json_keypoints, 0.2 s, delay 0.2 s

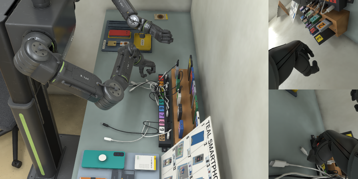R 442 163 44, 18 -20 -96, 74 68 0, 4, tips 15 27 89, 15 52 90, 6 36 62, -8 34 54, -18 33 49. L 548 294 191, 96 23 -14, -23 97 0, 6, tips 14 -26 90, 15 -53 92, 5 -37 62, -9 -34 55, -18 -32 50. Base. Camera 492 -991 1109, -7 70 -71, 99 11 0
{"right": {"points": [420.8, 187.0, 159.4, 433.3, 155.0, 43.8, 451.2, 171.5, 43.8], "thumb": [14.9, 27.2, 89.3], "index": [15.3, 52.1, 90.3], "middle": [5.5, 36.4, 61.6], "ring": [-8.2, 33.6, 54.4], "little": [-17.9, 33.1, 49.4]}, "left": {"points": [432.5, 267.0, 207.6, 545.3, 306.7, 191.2, 551.2, 281.6, 191.2], "thumb": [14.2, -26.4, 90.5], "index": [15.1, -52.9, 92.1], "middle": [5.0, -36.6, 62.1], "ring": [-8.7, -34.1, 55.4], "little": [-18.3, -32.5, 49.9]}, "base": [0.0, 0.0, 0.000]}

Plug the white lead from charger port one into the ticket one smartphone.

{"right": {"points": [423.7, 184.4, 126.4, 436.0, 152.0, 11.1, 452.0, 164.0, 11.1], "thumb": [14.8, 33.0, 87.5], "index": [16.0, 45.8, 88.5], "middle": [5.5, 36.3, 59.6], "ring": [-8.2, 34.5, 53.6], "little": [-18.0, 33.0, 48.6]}, "left": {"points": [432.5, 267.1, 207.6, 545.2, 306.9, 191.2, 551.2, 281.6, 191.3], "thumb": [14.2, -26.1, 90.4], "index": [15.0, -53.3, 91.4], "middle": [4.7, -36.7, 62.0], "ring": [-8.8, -34.5, 54.7], "little": [-17.7, -32.6, 49.3]}, "base": [-0.1, -0.2, 0.000]}
